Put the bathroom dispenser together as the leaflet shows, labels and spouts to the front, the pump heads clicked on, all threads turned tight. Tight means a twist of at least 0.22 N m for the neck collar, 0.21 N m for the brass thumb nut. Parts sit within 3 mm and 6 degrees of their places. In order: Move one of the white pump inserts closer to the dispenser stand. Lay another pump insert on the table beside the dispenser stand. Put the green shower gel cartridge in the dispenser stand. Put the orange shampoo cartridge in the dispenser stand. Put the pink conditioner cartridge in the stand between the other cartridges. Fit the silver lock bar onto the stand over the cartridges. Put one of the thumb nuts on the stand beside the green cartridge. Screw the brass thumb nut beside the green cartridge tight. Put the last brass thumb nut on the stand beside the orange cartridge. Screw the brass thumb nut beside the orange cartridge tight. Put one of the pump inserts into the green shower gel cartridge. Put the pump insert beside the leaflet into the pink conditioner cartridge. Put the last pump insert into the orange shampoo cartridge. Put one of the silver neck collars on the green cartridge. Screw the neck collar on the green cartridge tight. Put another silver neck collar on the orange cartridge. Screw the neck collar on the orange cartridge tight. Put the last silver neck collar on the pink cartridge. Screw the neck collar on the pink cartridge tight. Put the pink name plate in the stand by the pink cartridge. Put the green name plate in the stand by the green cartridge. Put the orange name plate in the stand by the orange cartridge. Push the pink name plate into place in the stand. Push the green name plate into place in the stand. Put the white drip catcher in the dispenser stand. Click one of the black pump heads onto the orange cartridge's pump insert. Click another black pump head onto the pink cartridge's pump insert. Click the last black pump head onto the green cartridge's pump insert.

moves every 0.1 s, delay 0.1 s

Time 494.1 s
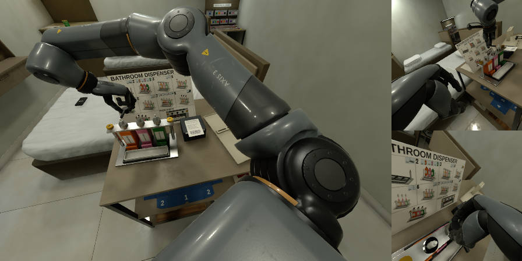C548 R426585352501600502578498563015t516532623i525565625m506562624r486543557e493523323 L343569286534594505485511402012t517474624i525433625m506456575r487460566e379550199 E462548

R490506497500500501500
R498503500t506532486i498481493m500485493
Rt505525491i499484495m500488495r500501499
Rt504524491i499485495m500489495
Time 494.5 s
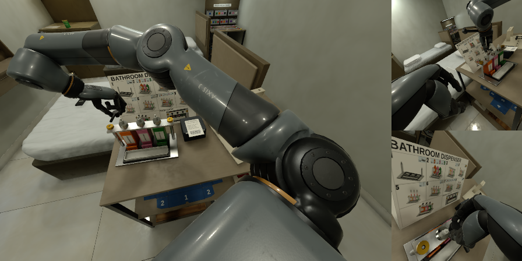C548 R420587350501600501578499563015t517532623i525565625m506562624r486543557e486527319 L343569286534594505485511402012t517474624i525433625m506456575r487460566e379550199 E462548

hold
hold
R501502500501497500500
R501505500503494500500
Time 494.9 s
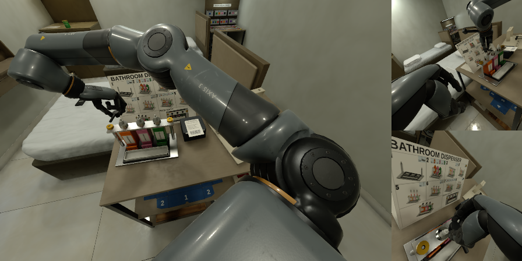C548 R420587350500600501578499563016t518531623i525565625m506562624r486543556e486527319 L343569286534594505485511402012t517474624i525433625m506456575r487460566e379550199 E462548

R501506500503493500500
R501505499503493500500
R501503499502495500500
hold
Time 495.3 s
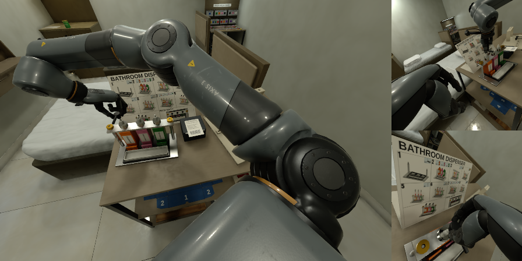C548 R420589350500600506571496570016t518531623i525565625m506562624r486543556e488525320 L343569286534594505485511402012t517474624i525433625m506456575r487460566e379550199 E462548

hold
R500502500
R500504500501500500500
R500506500
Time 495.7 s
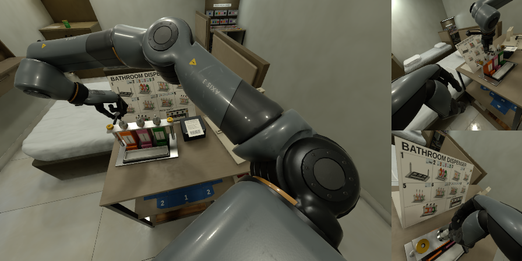C548 R420590350500600506570496571016t518531623i525565625m506562624r486544556e489525321 L343569286534594505485511402012t517474624i525433625m506456575r487460566e379550199 E462548

R500508500
R500509500
R501512500t502528489i499483494m500488495r500499501
R500514501t503531486i498481493m500486494
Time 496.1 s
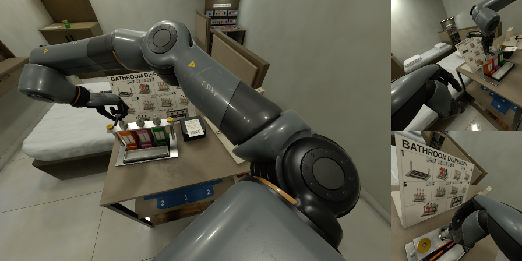C548 R420592350500600507570495571016t518531623i525566625m506562624r486543556e488526321 L342569286534594506485511402012t517474624i525433625m506456575r487460566e378550199 E462548

R500516501t504535484i498479492m500485493
R500516501t504535483i498480493m500484492
hold
hold
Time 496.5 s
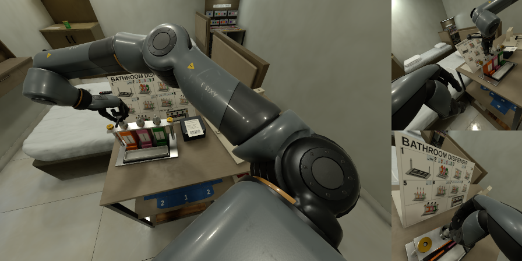C548 R420594350499600508570495571015t517532623i525566624m506562624r486543557e488527322 L342569287534594506485511402012t517474624i525433625m506456575r487460566e378550199 E462548

R500508501
R500503501
R500499501
R500496501
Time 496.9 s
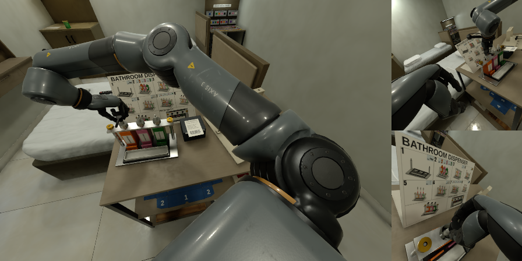C548 R420594350500600507570495571015t517532623i525566625m506562624r486543557e488527321 L342569286534594506485511402012t517474624i525433625m506456575r487460566e378550199 E462548

R500496500
Rt504531486i499482494m500486493
Rt505535484i498480493m500484492
hold
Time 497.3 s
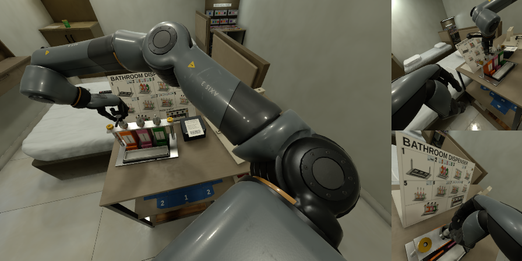C548 R420593350500600507570495571015t517532623i525566625m506562624r486543557e489527321 L343569286534594505485511402012t517474624i525433625m506456575r487460566e379550198 E462548

hold
Rt502518493i499490497m500491496
Rt500499500i500499500m500499500
Ri500501500m500501500
Rt500499500i500502500m500502500
Rt500499500i500502500
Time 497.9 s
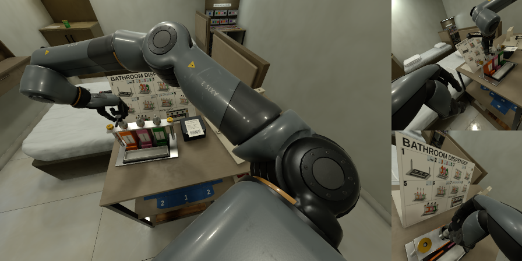C548 R420593350500600507570495571019t517529623i525567625m506563625r486543557e488527321 L343569286534594505485511402012t517474624i525433625m506456575r487460566e379550199 E462548

Rt500498500i500503500m500503500
Rt500490500i501508500m500508500r500499504
Rt500489500i501508500m500510500r500498506
Rt500492500i500505500r500498507
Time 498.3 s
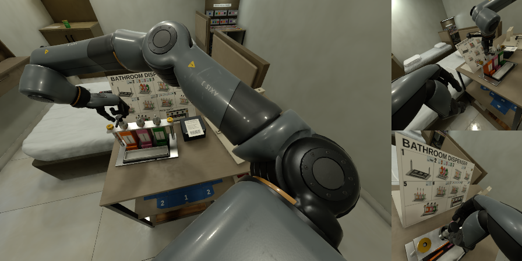C548 R420592350500600507570495571030t517524623i526573625m506569624r487542558e488526321 L343569286534594505485511402012t517474624i525433625m506456575r487460566e379550199 E462548

Ri500501500r500499505
Rr500500504
Rr500500503
hold
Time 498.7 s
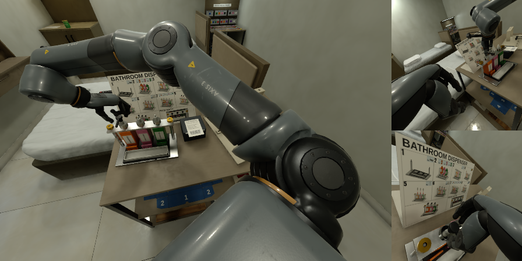C548 R420592350500600507570495571040t516519623i526576625m506575624r487540565e488526321 L343569286534594505485511402012t517474624i525433625m506456575r487460566e379550199 E462548

hold
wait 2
R502494501
R504485501
R512480503
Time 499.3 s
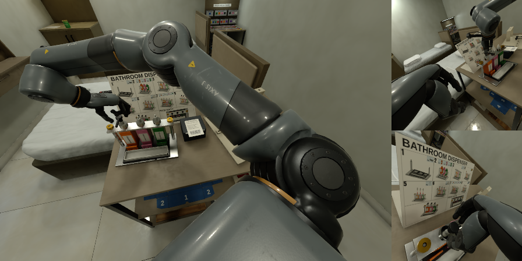C548 R420592350500600507570495571040t516519623i526576625m506575624r487540566e489526321 L343569286534594505485511402012t517474624i525433625m506456575r487460566e379550199 E462548

R525481507
R538484513
R548486517500501501500
R553487518
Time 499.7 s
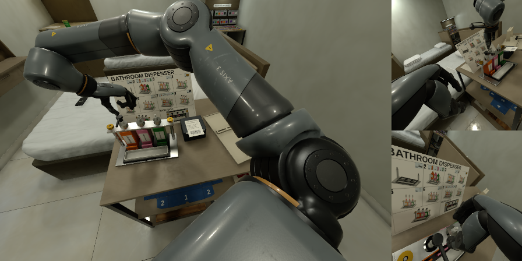C548 R431584353500600507570495571040t516519623i526576625m506575624r487540566e500519326 L343569286534594506485511402012t517474624i525433625m506456575r487460566e379550199 E462548

R555487517501500500500
R555487517e552485507
R555489517e552488504
R555493518e553494502
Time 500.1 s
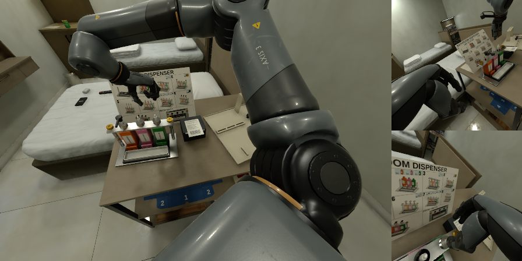C548 R454578361498600508570495571040t516519623i526576625m506575624r487540566e523511332 L342569286534594505485511402012t517474624i525433625m506456575r487460566e379550199 E462548

R555497519500501500500
R556503519
R555508518
R553514517
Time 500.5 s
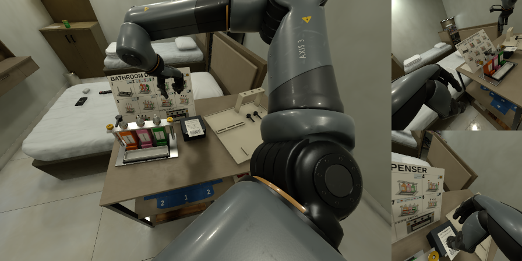C548 R479577369498600508571496570040t516519623i526576625m506575624r487540566e547511332 L343569286534594505485511402012t517474624i525433625m506456575r487460566e379550199 E462548

R552519517501501500500
R551522517
R551524517
R550526516
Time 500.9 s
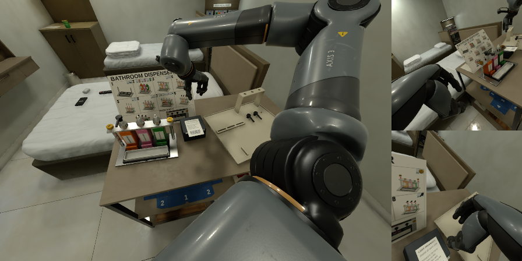C548 R502584377498600509571495570040t516519623i526576625m506575624r487540566e568517329 L343569286534594505485511402012t517474624i525433625m506456575r487460566e379550199 E462548

R550526516
R550525516501500500500
R550524516
R551524516501501500500
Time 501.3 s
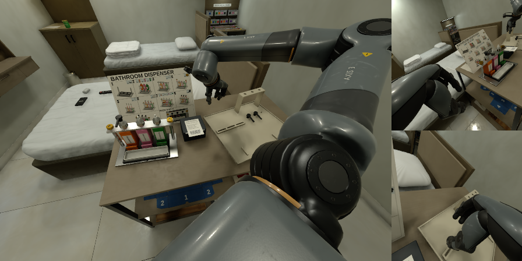C548 R524596384498600509571495570040t516519623i526576625m506575624r487540566e584526321 L342569286534594505485511402012t517474624i525433625m506456575r487460566e379550199 E462548

R551524517
R551523517
R551522516
R552522516501500500500
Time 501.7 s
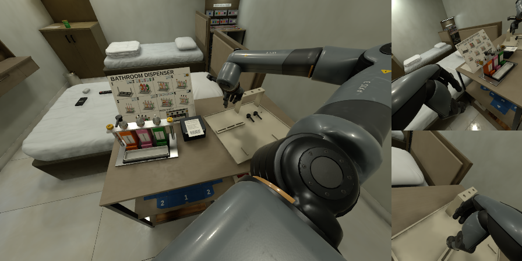C548 R547607392497600509572495570040t516519623i526576625m506575624r487540566e593532313 L342569286534594505485511402012t517474624i525433625m506456575r487460566e379550199 E462548

R552522517
R552521517501501501500
R551521517
R550521516
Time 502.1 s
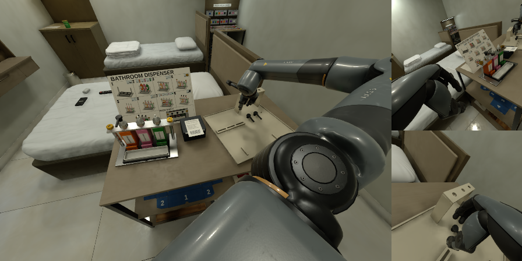C548 R570616399497599510572495570040t516519623i526576625m506575624r487540566e597533308 L342569286534594505485511402012t517474624i525433625m506456575r487460566e379550199 E462548

R547519515501500500500
R539516513
R528511510
R516506506
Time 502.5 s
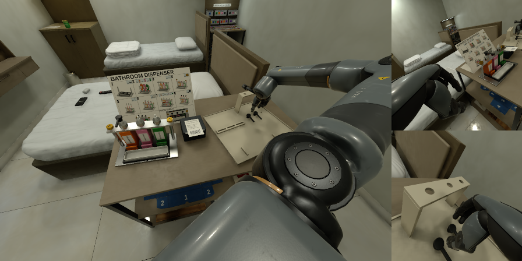C548 R590625406496599510572496569040t516519623i526575625m506575624r487540566e596533309 L342569286534594505485511402012t517474624i525433625m506456575r487460566e378550199 E462548

R506502502501500500500
hold
hold
hold
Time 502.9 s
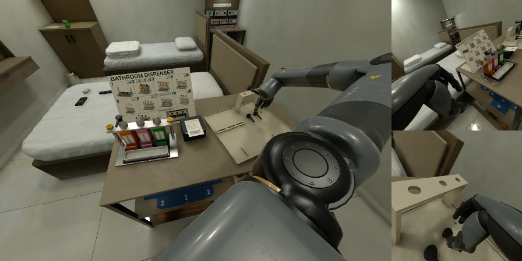C548 R594627407496599511572495569040t516519623i526576625m506575624r487540566e595533311 L342569286534594505485511402012t517474624i525433625m506456575r487460566e379550199 E462548

hold
R499508500500500501500
R499515500500499501500
R500516500500499501500
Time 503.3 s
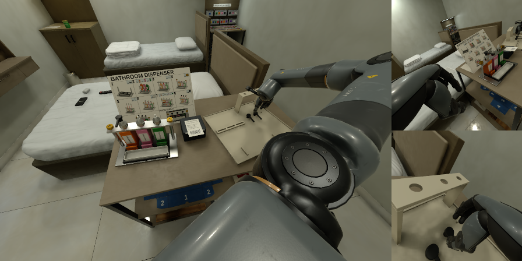C548 R594629407495599511572496569040t516519623i526576625m506575624r487540566e595533311 L342569286534594505485511402012t517474624i525433625m506456575r487460566e379550199 E462548

R500514501500499501500
R500513500
R500510500
R500506500
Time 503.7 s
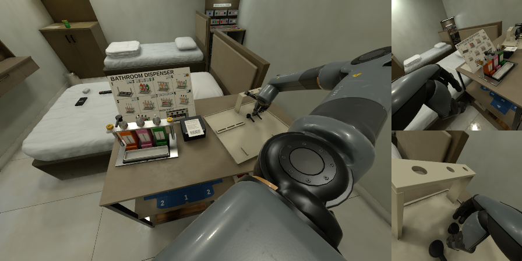C548 R594635407494599511571496570040t516519623i526576625m506575624r487540566e592533315 L342569286534594505485511402012t517474624i525433625m506456575r487460566e379550199 E462548

hold
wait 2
Rt500505500i499494499m500495500
hold
Ri499494500m500495500
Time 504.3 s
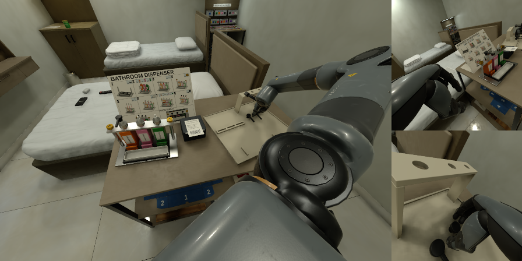C548 R594636407494599511571496570038t517519623i526575625m506574624r487540566e591534316 L342569286534594505485511402012t517474624i525433625m506456575r487460566e379550199 E462548

Rt500503500i500496500m500495500
Rt500503500i500496500m500495500
Rt500503500i500495500m500495500
Rt500503500m500495500
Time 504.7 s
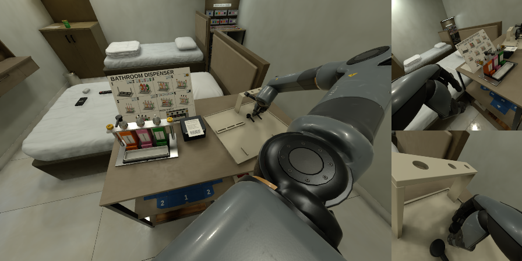C548 R594636407494599511571496570026t517524623i525568624m506567624r487540566e591534316 L342569286534594505485511402012t517474624i525433625m506456575r487460566e379550199 E462548

Rt500504500i500496500m500495500
Ri500501500m500495500
Rt500504500m500501500
Rt501512497i499493498m500494497r500500499
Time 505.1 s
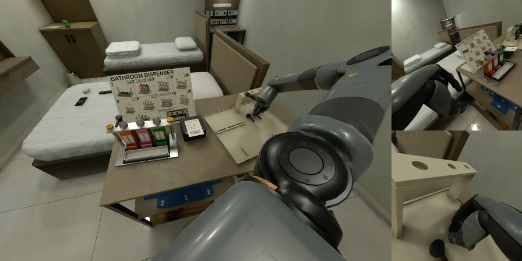C548 R594636407494599511571496570020t517527623i525565625m506563625r487540566e591534316 L342569286534594505485511402012t517474624i525433625m506456575r487460566e379550199 E462548

Rt502523492i499486496m500488494r500500497
R500497500t502521492
R500493499t503523491i499486495m500486494r500500497
R499490499m500487494r500500497
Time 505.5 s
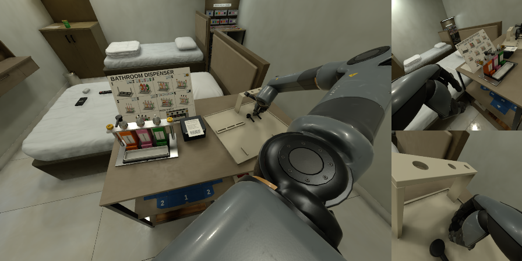C548 R594636407494599511571496570017t516530623i525564625m506562624r487540564e592534316 L343569286534594505485511402012t517474624i525433625m506456575r487460566e379550199 E462548

R498489499
R495489498i499487496r500500497
R491488497
R481487494499501500500r500500497
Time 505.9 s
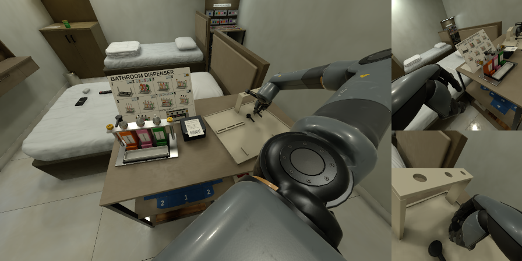C548 R593631407494599511571496570016t516530623i525564624m506562624r487540561e594533313 L342569286534594505485511402012t517474624i525433625m506456575r487460566e379550199 E462548

R468486489499502500500
R458485485499502500500t503525491i499485495m500487494r500501498
R451484483499503500500t503527490m500486494
R447483483499503499500t504530488i499483494m500484493r500501499
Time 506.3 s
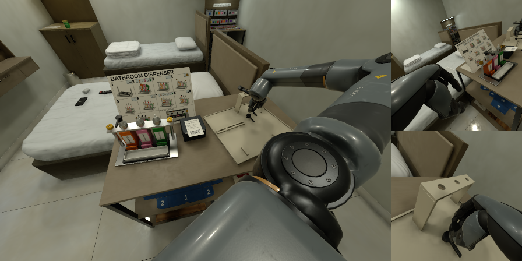C548 R580625402495599510573497569016t517530623i525564624m506562624r487541558e596532310 L342569286534594505485511402012t517474624i525433625m506456575r487460566e378550199 E462548

R447483483498503499500t505533485i498481493m500483491r500501499
R447483482498503500500r500501499
R447483482498503500500r500501499
R447483482498502500500
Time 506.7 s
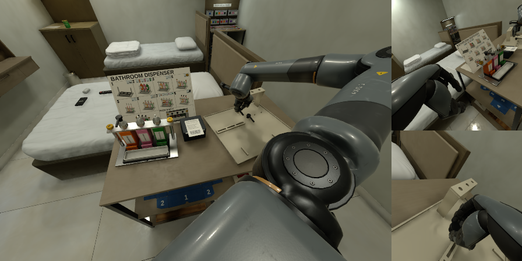C548 R557617394496599509576497565015t516531623i525564624m506561624r487542557e593531313 L343569286534594505485511402012t517474624i525433625m506456575r487460566e379550199 E462548

R447483482498502500500
R447483482498503499500
R447482483499503499500
R447482483499503500500
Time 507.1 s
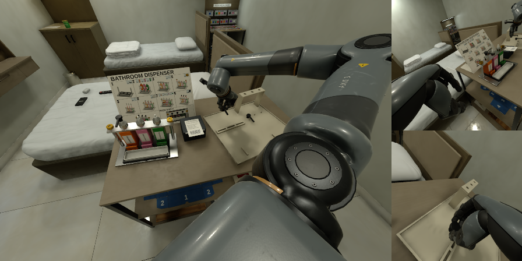C548 R534609387497600507578498562015t517531623i525564624m506561624r486543556e585530322 L342569286534594505485511402012t517474624i525433625m506456575r487460566e378550199 E462548

R448482482498503500500
R448482482498502500500e463492521
R448482483498502500500e459491519
R447483482499503500500
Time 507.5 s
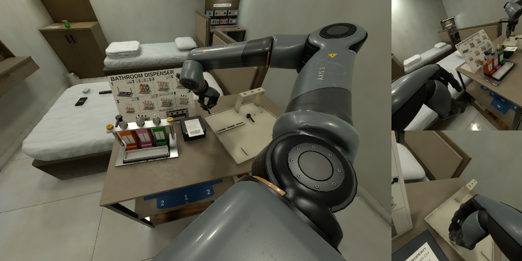C548 R511602379498600506581498559015t517531623i525564624m506561624r486543556e570527332 L342569286534594505485511402012t517474624i525433625m506456575r487460566e379550199 E462548

R447484482499503499500
R447485482499503499500
R447486482499502500500
R447488482498502500500e449491502
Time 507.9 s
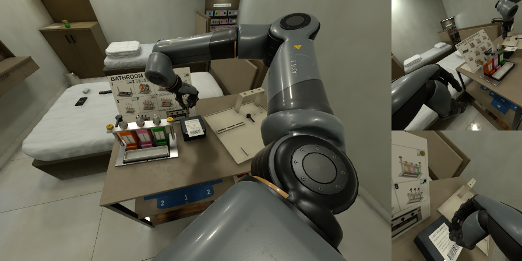C548 R487594371500600505584498555015t517531623i525564624m506561624r486543556e550525338 L343569286534594505485511402012t517474624i525433625m506456575r487460566e379550199 E462548

R446488482498503500500e444482494
R446488482499503500500e443481488
R446489481499502500500e444486484
R448489482499502500500e447492481
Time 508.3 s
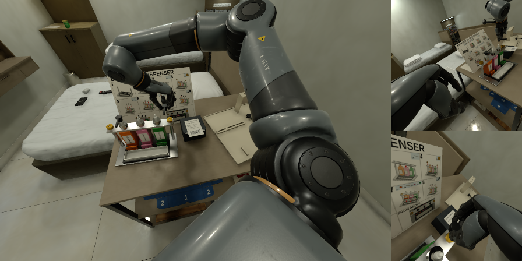C548 R463589363500600502586498551015t517531623i525564624m506561624r486543556e525519336 L343569286534594505485511402012t517474624i525433625m506456575r487460566e379550199 E462548

R450490483499502500500e449496478
R458495485499502501500e458500480
R471503490
R485506495
